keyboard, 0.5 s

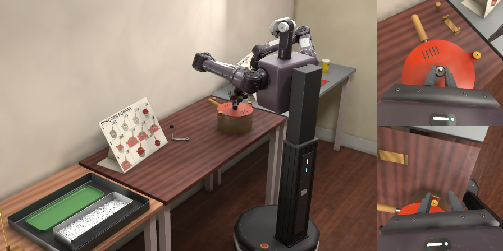R 426 1182 2948, 0 100 0, 92 0 -39, 42. L 288 1195 2830, -11 82 56, 98 -1 20, 20. Base. Camera 2146, 0 43 90, 100 0 0

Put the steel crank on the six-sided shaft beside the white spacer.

L> r5 s1 z22
